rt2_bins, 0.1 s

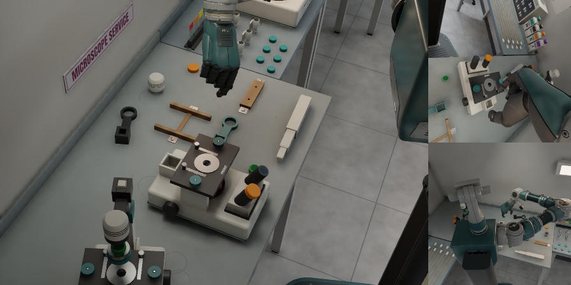R 432 -137 296, 23 -7 -97, -37 92 -16, 28, tips 15 17 125, 15 77 126, 7 43 74, -10 40 66, -21 39 60. Base. Camera 385 862 1186, 3 -68 -73, -99 -9 5

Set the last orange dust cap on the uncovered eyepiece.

0 134 114 121 133 131 106 181 128 128 128 128 128 128 128 128 128 128 128 128 128 128 128 128 128 128
